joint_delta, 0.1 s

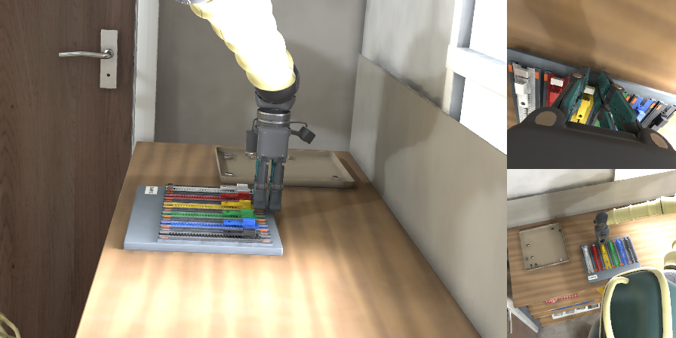R joints 61 73 88 108 72 65 -108, 583 -460 41, 0 1 -100, -55 -84 -1, 19. Torso joints 831. Base. Camera -390 -1676 509, 59 77 -26, 80 -59 6

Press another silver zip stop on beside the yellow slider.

R499499499498494497502481 B500500500
